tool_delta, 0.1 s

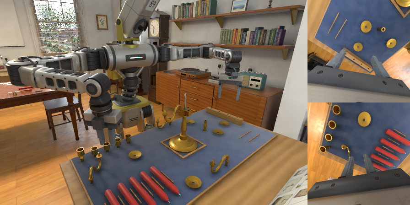R -164 340 529, 2 100 9, 97 0 -23, 30. L 395 303 893, 0 100 0, -89 0 46, 77. Base. Camera 1316, 0 35 94, 100 1 0

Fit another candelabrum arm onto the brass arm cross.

R466465530502502487500 L500500500 B500500500
